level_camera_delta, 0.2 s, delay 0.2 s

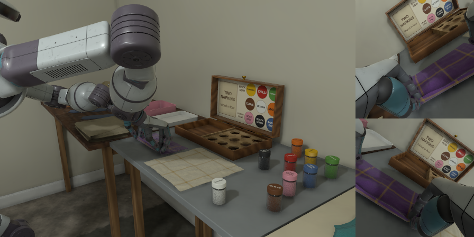R -94 470 1183, 11 99 8, 82 -13 55, 0, tips 21 53 151, 31 65 153, 6 66 152. L -210 468 1358, 12 99 7, -82 14 -56, 0, tips 22 -53 152, 32 -67 155, 6 -63 152. Base. Camera 497, -1 28 96, 100 4 0

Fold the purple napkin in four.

R506500505495500508500t504524489i498484493m501495498 L506500504495500508500t503476489i498520491m501504497 B500500500
